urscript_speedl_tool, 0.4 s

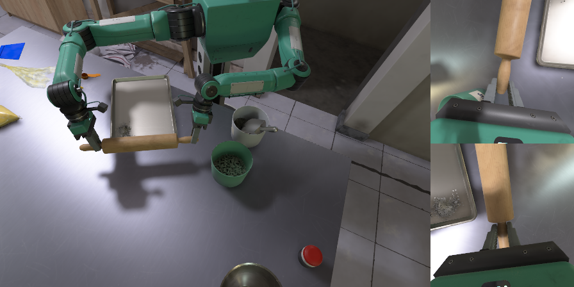R -357 777 487, 25 93 -27, 17 -32 -93, 21. L -18 775 537, -19 90 -39, -13 37 92, 25. Camera 1786, 7 83 55, 100 -8 0

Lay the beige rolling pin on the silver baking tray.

speedl(in_tool([0.038, -0.192, -0.105, -0.10, -0.18, 0.46]), a=5) # right
rq_move(255) # right
speedl(in_tool([0.026, 0.027, -0.049, -0.11, 0.18, 0.47]), a=5) # left
rq_move(255) # left
